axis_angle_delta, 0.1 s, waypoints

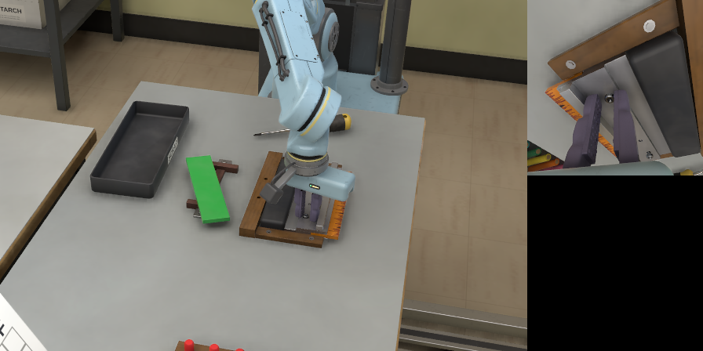R 652 97 32, 0 0 -100, -23 -97 0, 14. Camera 1795 258 903, -80 -16 -57, -21 98 3

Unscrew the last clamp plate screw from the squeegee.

position: -0.2 0.2 0.0; rotation: 0.00 0.00 -1.00 27.5
